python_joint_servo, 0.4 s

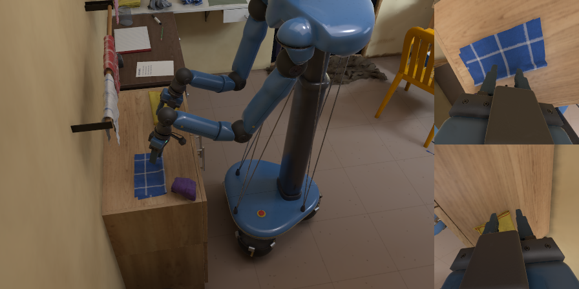R joints -23 13 110 -11 -96 -65, 557 -56 902, 48 0 -88, 88 -9 47, 40. L joints -3 22 96 -2 -100 -29, 613 200 883, 30 2 -95, -49 -85 -17, 40. Torso joints 641. Base. Camera 578 1391 2124, -13 -70 -71, -98 18 1
right.servo_j([-0.405, 0.221, 1.915, -0.188, -1.671, -1.141])
right.gripper.move(0.040)
left.servo_j([-0.045, 0.379, 1.674, -0.038, -1.752, -0.514])
left.gripper.move(0.040)
torso.move(0.641)
base.move(0.000, 0.000, 0.000)

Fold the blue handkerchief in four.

right.servo_j([-0.314, 0.220, 1.949, -0.142, -1.719, -1.224])
left.servo_j([-0.110, 0.462, 1.546, -0.048, -1.806, -0.193])
